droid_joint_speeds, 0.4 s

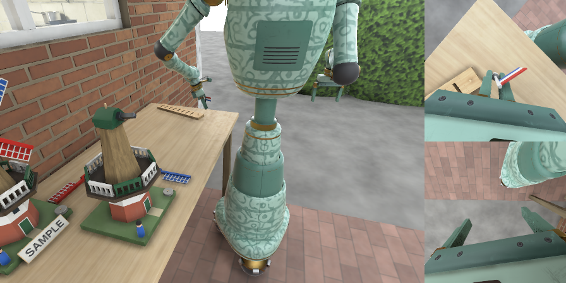R joints -37 -1 18 133 150 119 126, 134 -320 959, -1 0 -100, 0 100 0, 110. L joints 4 48 -43 84 79 -54 133, 300 304 844, 10 -34 -94, -97 -26 -1, 15. Torso joints 547. Base. Camera -1047 192 1402, 86 5 -51, 5 -100 -1

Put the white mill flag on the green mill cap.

[0.00, 0.00, 0.00, 0.00, 0.00, 0.00, 0.00, 0.00, -0.23, 0.11, -0.02, 0.57, -0.42, -0.03, 0.59, 1.00, 0.000, 0.000, 0.000, 0.000]
